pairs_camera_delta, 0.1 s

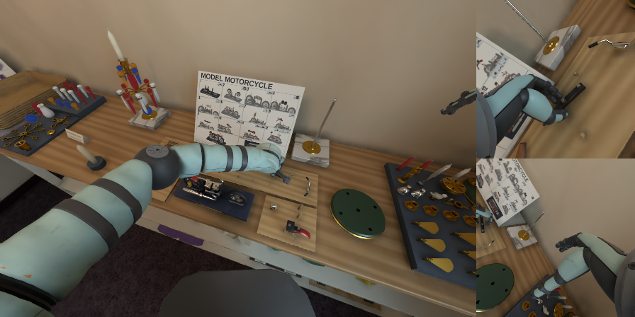R 442 -63 326, -1 63 78, -3 -78 63, 81, tips 13 -10 103, 18 89 104, 3 90 105. L 146 53 679, 0 63 78, -56 65 -52, 22, tips 13 -22 104, 20 -57 105, 5 -57 105. Base. Head -2 44. Camera 1363, 0 -62 -78

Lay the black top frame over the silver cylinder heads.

R: position x=+0 y=+0 z=+0 | L: position x=+0 y=+0 z=+0 grip=-8 thumb thumb_x=+0 thumb_y=-4 thumb_z=+0 index index_x=+0 index_y=+5 index_z=+0 middle middle_x=+0 middle_y=+4 middle_z=+0 | base forward=+0 left=+0 turn_left=+0.0 | head pan=+0.1 tilt=+0.0
